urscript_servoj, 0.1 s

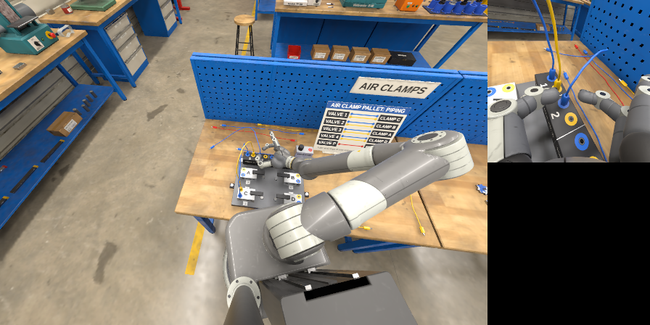R joints 80 67 38 131 78 37 -120, 520 -50 114, 71 59 -37, 68 -71 17, 29, tips 0 -27 158, 30 119 162, 0 25 160, -30 123 158. Torso joints 875. Base. Camera 7 144 889, 51 -10 -85, -19 -98 0
servoj([1.4002, 1.1776, 0.6604, 2.2858, 1.3600, 0.6494, -2.0961])
rq_move(207)
set_thumb([0.000, -0.027, 0.158])
set_index([0.030, 0.119, 0.162])
set_middle([0.000, 0.025, 0.160])
set_ring([-0.030, 0.123, 0.158])
set_torso([0.875])
set_base([0.000, 0.000, 0.0000])

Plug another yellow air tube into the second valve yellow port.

servoj([1.4223, 1.1348, 0.6298, 2.2909, 1.2595, 0.6786, -2.0311])
rq_move(209)
set_thumb([0.000, -0.026, 0.158])
set_index([0.030, 0.124, 0.157])
set_middle([0.000, 0.024, 0.160])
set_ring([-0.030, 0.125, 0.157])
set_base([0.000, 0.000, 0.0003])
